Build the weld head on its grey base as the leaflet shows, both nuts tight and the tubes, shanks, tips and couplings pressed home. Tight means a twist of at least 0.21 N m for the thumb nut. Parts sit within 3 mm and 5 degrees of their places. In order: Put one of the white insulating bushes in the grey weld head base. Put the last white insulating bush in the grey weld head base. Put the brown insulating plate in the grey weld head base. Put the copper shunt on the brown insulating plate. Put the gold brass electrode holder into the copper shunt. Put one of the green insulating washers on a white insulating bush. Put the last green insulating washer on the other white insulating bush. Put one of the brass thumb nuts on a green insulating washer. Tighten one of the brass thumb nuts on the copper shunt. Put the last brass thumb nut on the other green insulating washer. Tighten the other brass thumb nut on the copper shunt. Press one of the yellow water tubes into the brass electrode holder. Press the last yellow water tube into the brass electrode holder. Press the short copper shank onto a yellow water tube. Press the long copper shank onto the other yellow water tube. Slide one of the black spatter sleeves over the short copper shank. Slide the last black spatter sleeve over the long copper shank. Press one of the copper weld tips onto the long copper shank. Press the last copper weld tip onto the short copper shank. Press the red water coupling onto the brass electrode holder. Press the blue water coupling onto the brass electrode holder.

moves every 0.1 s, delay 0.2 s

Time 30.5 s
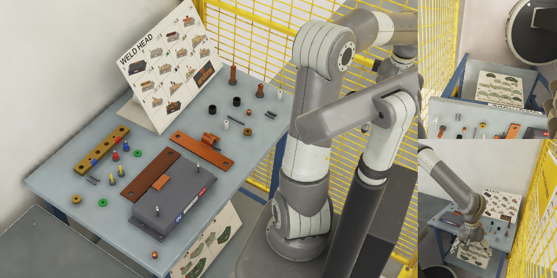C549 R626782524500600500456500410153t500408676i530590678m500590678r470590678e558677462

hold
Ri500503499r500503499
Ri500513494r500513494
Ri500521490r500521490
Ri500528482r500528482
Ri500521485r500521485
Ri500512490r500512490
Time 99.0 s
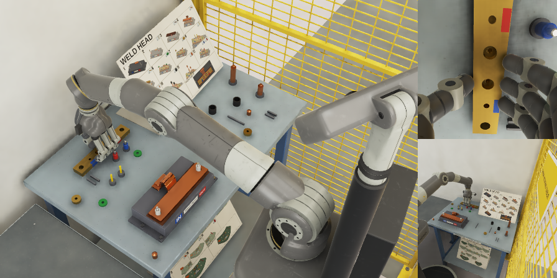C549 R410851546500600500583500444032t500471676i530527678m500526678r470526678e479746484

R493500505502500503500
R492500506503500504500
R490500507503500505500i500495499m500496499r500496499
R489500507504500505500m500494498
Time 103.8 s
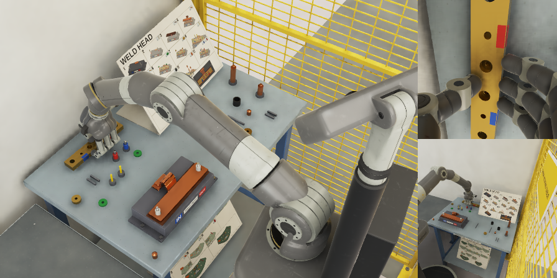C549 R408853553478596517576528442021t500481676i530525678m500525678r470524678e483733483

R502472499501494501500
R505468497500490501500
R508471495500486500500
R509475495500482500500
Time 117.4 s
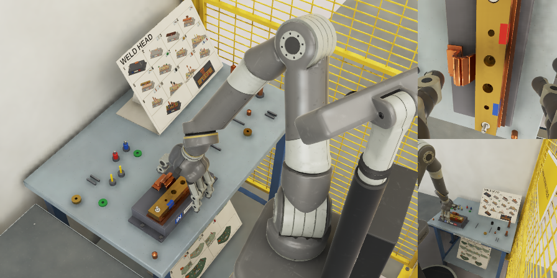C549 R481832496477596516579528445141t500418679i530606670m500582681r470607670e551683476

Rt500497499i500509493m500502499r500510492
R498497501500501500500t500506499m500493499
R494492502499502500500t500511500m500489500
R487489505499505499500i500501499m500489500
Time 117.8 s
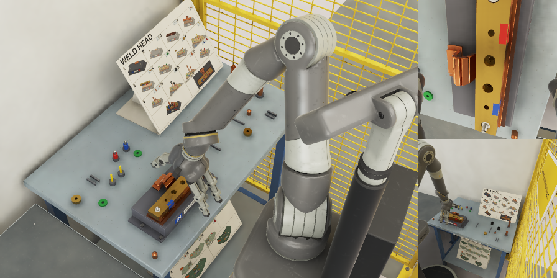C549 R480831496477596516578528444153t500409676i530624658m500588678r470625657e551683476

R477489509499508497500t500509499m500489500
R466490509497512496500t500508499m500489499
R457493509496515496500t500507500m500489500
R453497508496517496500t500507500m500489500
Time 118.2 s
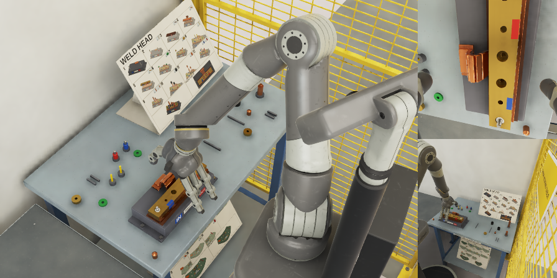C549 R473827499482597516573524436131t500421676i530624657m500575678r470625657e549686480

R452500505495518496500t500507500m500488500
R452504501495517496500t500507500m500488500
R453508498496517497500t500508500m500488500
R454512496496517498500t500508500m500488500e459530513
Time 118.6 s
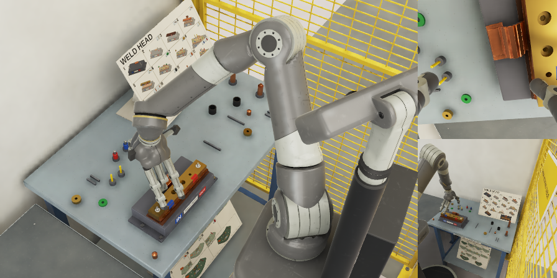C549 R452826502492599511555514417109t500429676i530624657m500561678r470625657e532696490

R456517494495516498500t500509499m500488496
R460523492495515499500t500509499m500488491
R463528490496513499500t500510500m500487485
R471530491497510500500t500510500m500488485
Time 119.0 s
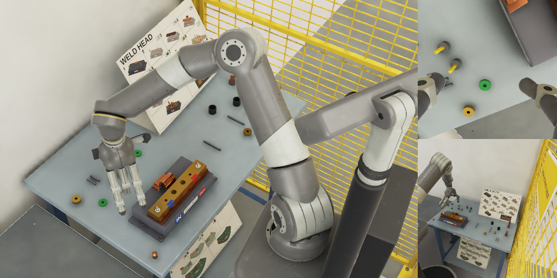C549 R432833500499600504532504405086t500437676i530624657m500546676r470625657e513711495

R481530493499507501500t500510500m500489490
R491526496500504501500t500511496m500491496
R497520498500501501500t500512490m500496499
R499512500t500512486m500497500
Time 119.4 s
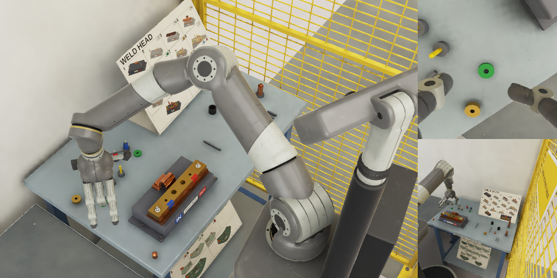C549 R421846496501600500517500401061t500448676i530624657m500531660r470625657e502723496

R500504501t500512485
Rt500511490
Rt500508495m500499500
hold
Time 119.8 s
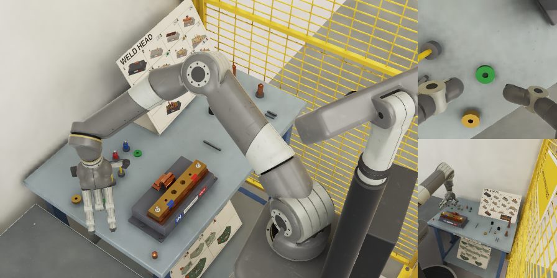C549 R420851496500600500517500401041t500464661i530624657m500527660r470625657e501724496

Rt500498504i500497502m500492497r500498501
Rt500495502i500501500m500499500r500499500
R500503500t500502499m500501500r500500499
R501506501t500504498
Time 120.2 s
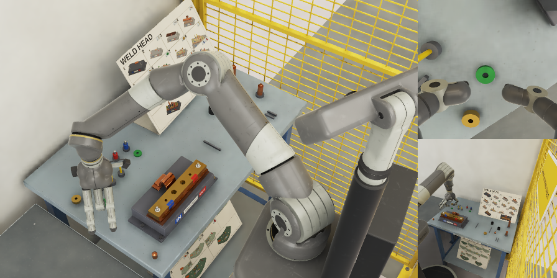C549 R420851496500600500517500401033t500468659i530623658m500524659r470623658e501724496

R501510501
R500512500r500501500
R499513500r500500501
R500512500r500500501
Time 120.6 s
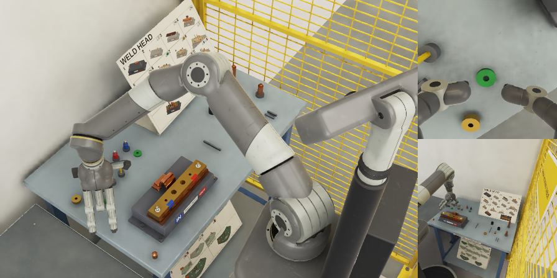C549 R421854496500600500517500401033t500470658i530625657m500526660r470624657e500727497

R501510500
R501507500
R500503500
hold
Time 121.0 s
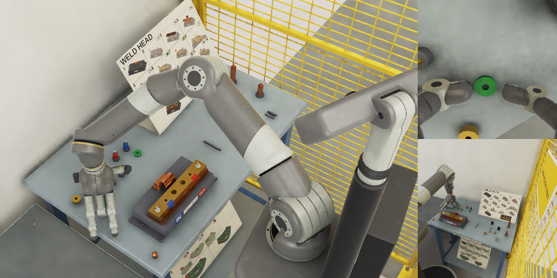C549 R421859496500600500517500401033t500471658i530625657m500527660r470624657e498729497

R500500500r500501499
hold
Rt500502500m500499500
Rt500505500m500495500
hold
Rt500504500
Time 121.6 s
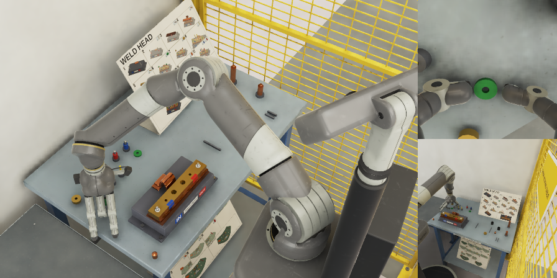C549 R421860496500600500517500401031t500472658i530625657m500525660r470623658e498729497

Rt500503500m500495500
Rt500503500
Rt500503500m500496501
Rt500499500m500499500
Rt500501498i500497503m500496498r500500499
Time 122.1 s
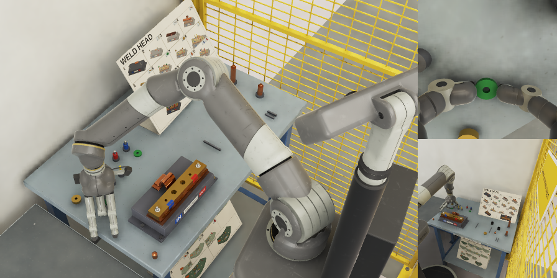C549 R421859496500600500517500401021t500476659i530625657m500520660r470623658e498729497

Ri500494505m500495497r500497503
Rt500504498i500493506m500495498r500495504
R500495500i500492506m500495498r500496503e503500503
R500489500i500492506m500494498r500495504e505496502
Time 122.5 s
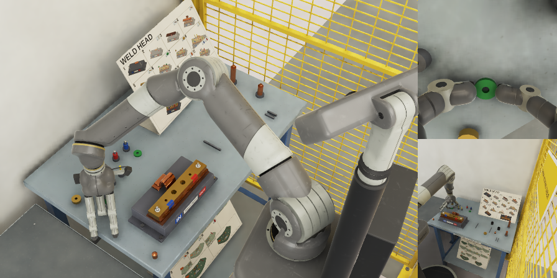C549 R421860496500600500517500401021t500475658i530620661m500519659r470619662e498729497

R502480500500501500500t500505498i500492506m500493497r500492506
R503472498499502500500i500492505m500492497r500492506
R508465496499505500500t500506498i500492505r500493505
R514461494500508500500i500492505r500495503
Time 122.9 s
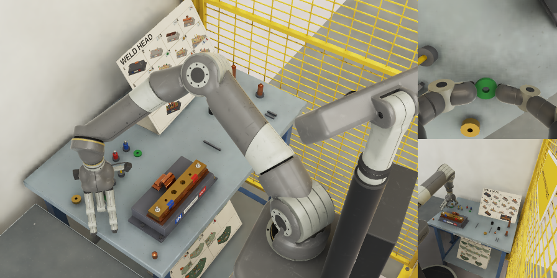C549 R421851496500600500516500401020t500476658i530611667m500519660r470612668e502724497

R521460491500512500500i500492505m500492496r500496502
R527464488499516499500i500492505r500497502
R532471486499519499500i500492504r500495503
R536476484499521499500
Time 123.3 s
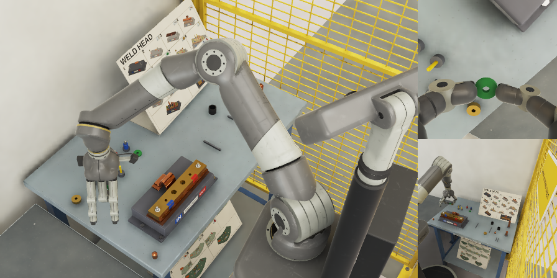C549 R430834492499600500497500400020t500476659i530602673m500519660r470606671e512709492

R539482483499523499500r500497501e528470484
R541489482499525499500i500497501r500498501e527473483
R543497482499525499500r500498501
R542502481499524499500r500496502
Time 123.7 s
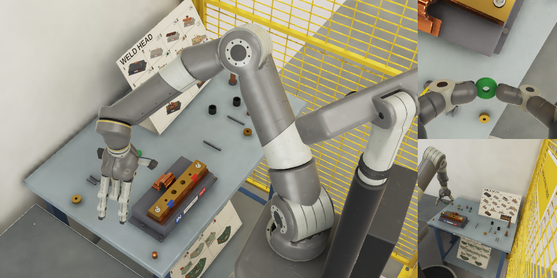C549 R447826484499600500462500407020t500476659i530596676m500519660r470602673e525694484

R536509484499521500500
R528515488499517500500
R517517493499510499500
R506515497r500498501
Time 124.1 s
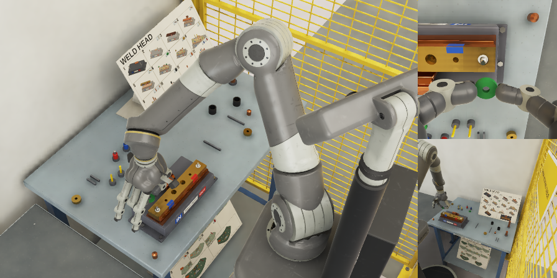C549 R463830477498600500434499425020t500476659i530594676m500519660r470598675e531687476

R501510499
R500504500500500500500
hold
hold
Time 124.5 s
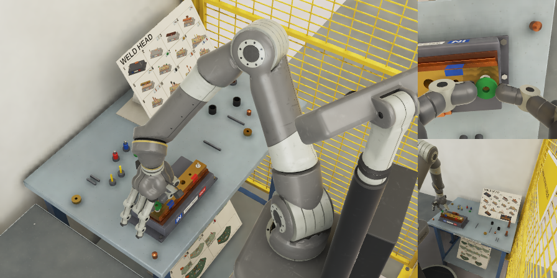C549 R465834476499600499432499427020t500476659i530594676m500519660r470597676e528689477

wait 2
R500501501501500500500
R500502501502500500500
R500503500
R500504499
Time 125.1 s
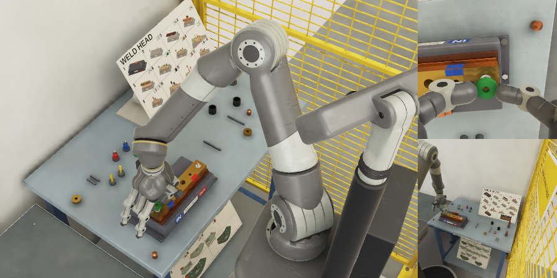C549 R465834477499600500432500427020t500476659i530594676m500519660r470597676e528688476

R501505499
R500504500
R500504500
R500504500
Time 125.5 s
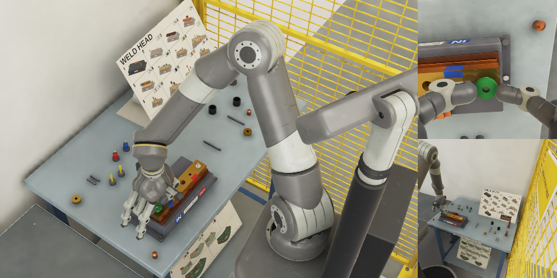C549 R465836476499600501432500427020t500476659i530594676m500519660r470597676e526689477

R500504500
R500503500
R500503500
hold
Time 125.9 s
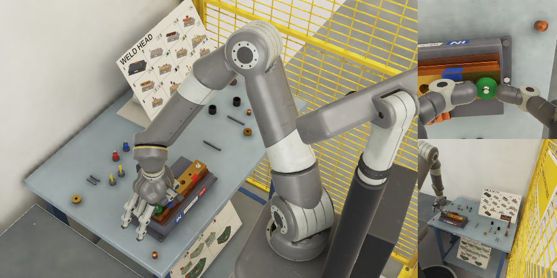C549 R465838476499600501432500427020t500476659i530594676m500519660r470597676e525690478

R500501500
hold
hold
R500501500t500503498m500494497
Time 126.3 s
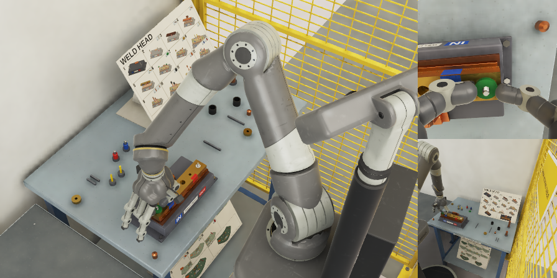C549 R465839476499600501432500427020t500476659i530594676m500519660r470597676e525690478

Rt500501500m500499500
Rt500499500m500501500
R500500500t500497500m500503500
R500499500t500496500m500504500
R500498500t500494500i500504498m500507500r500503498
R501492500t500496500i500516492r500515491
R500485501t500498499i500520489r500520487
R499476503500499500500i500519488r500521486
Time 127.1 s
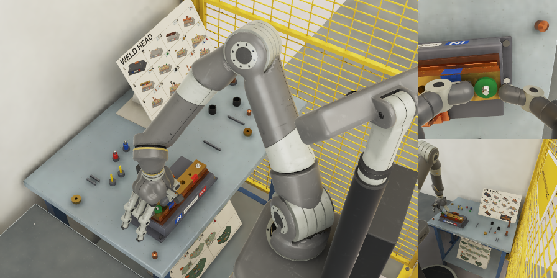C549 R465837476499600501432500427031t500471659i530599674m500525660r470600674e526690477

R497470509500497500500i500515489r500514490
R492475525499490500500i500511491r500509493e517499508
R487483542499484499500i500508494r500505496e511510523
R484491551500482499500i500505496r500503497
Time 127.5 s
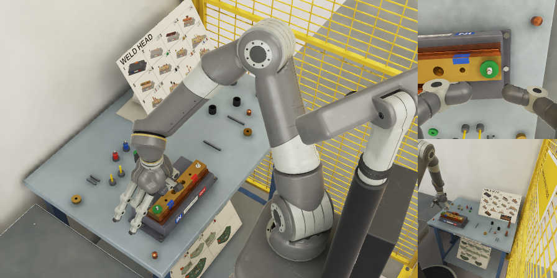C549 R463826481499600501438500422033t500471657i530620661m500527660r470621660e533686476

R482496552500481500500t500501500
R483501551500481500500r500501499
R484504552500481500500
R484508550501481500500
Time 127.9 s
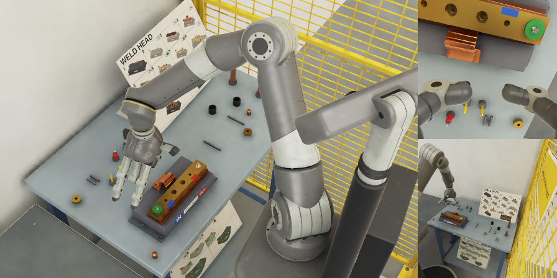C549 R456823504499600500463499407033t500471657i530624657m500527660r470624657e534695489

R484512549501481500500
R483516547501482500500
R484521547501483500500
R486527544501484500500
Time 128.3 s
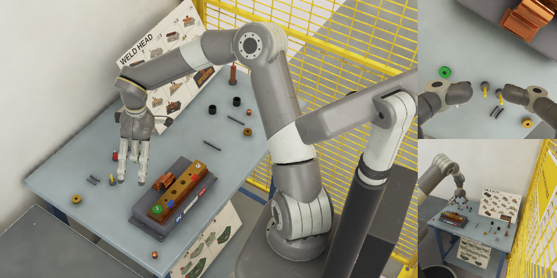C549 R449829527500600499492499400032t500471657i530624658m500527660r470625657e529708501

R487532538501485501500
R491534527501489501500e489534516
R494532517502493501500e492528512
R497525508
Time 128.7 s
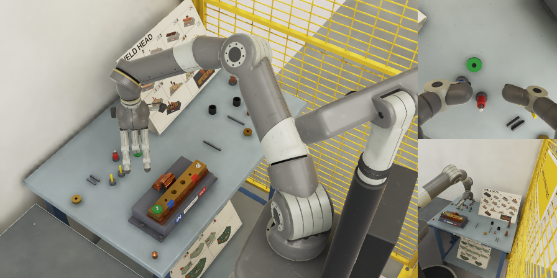C549 R444842544500600498514498401032t500471657i530624658m500527660r470625657e523725510

R498518502
R499509500501500500500
hold
hold
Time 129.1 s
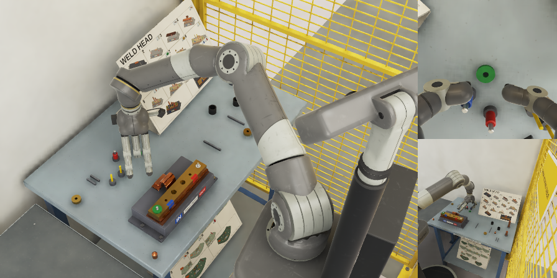C549 R443851546500600500517500401032t500471657i530624658m500527660r470625657e521732512

hold
R500504500
R501508500
R501511500
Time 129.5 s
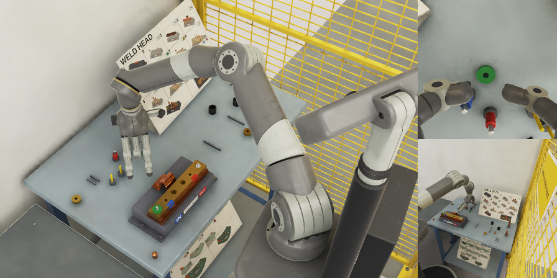C549 R443852546500600500517500401032t500471657i530624658m500527660r470625657e521732512

R500512500
R500513500
R500512500
R500509500
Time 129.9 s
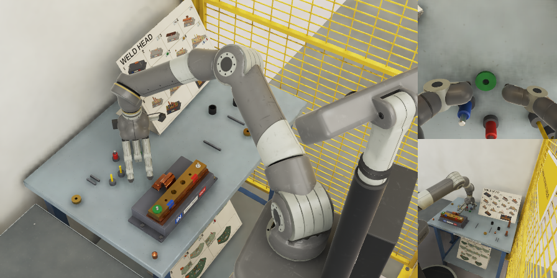C549 R443857546500600500517500401032t500471657i530624658m500527660r470625657e520735513

R500506500
hold
hold
hold
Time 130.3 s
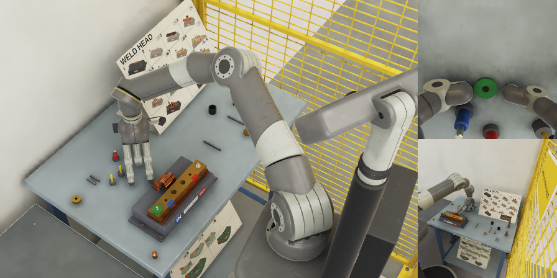C549 R443860546500600500517500401032t500471657i530624658m500527660r470625657e519737514

Rt500504500m500496500
Rm500495500
Rt500504500m500495500
Rt500503500m500495500
Rt500503500m500495500
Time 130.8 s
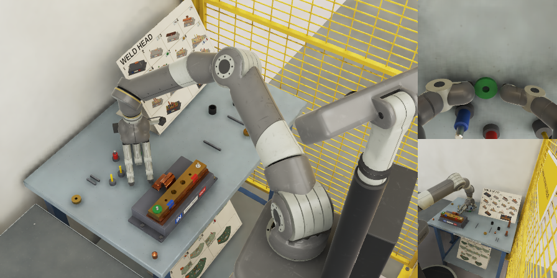C549 R443860546500600500517500401025t500475657i530624658m500523660r470625657e519736514

Rm500495500
Rt500499500m500499500
Rt500500499i500499500m500497498r500498502
Rt500502498i500496503m500494496r500493506
Ri500492506m500494497
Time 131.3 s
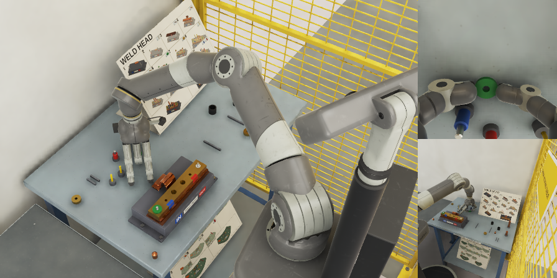C549 R443859546500600500517500401021t500475658i530624658m500519660r470625657e519736514

R500499500t500503498i500493505r500492506
R500493500t500505498i500494505m500493497r500492506
R501485500i500495504r500492506
R503475499i500498502r500492505
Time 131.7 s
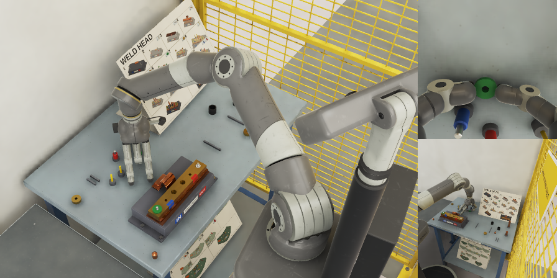C549 R443858546500600500517500401021t500475658i530612668m500519659r470616664e519736513

R506467496t500506498i500499501r500492505
R514461492r500492505e520471494
R522458488499500500500i500499501r500492505
R530462484m500492497r500492505
